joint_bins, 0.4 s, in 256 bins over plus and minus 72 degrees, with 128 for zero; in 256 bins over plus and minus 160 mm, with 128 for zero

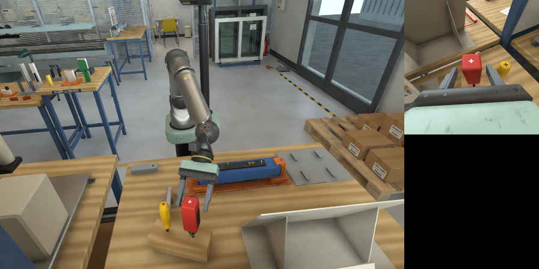R joints 2 38 14 81 -80 31 -91, 801 3 202, 76 -31 -57, -37 -93 0, 68. Torso joints 482. Base. Camera 1235 -1 716, -83 8 -54, 12 99 -4

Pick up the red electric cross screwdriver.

129 136 128 119 129 127 124 157 128 128 128 128
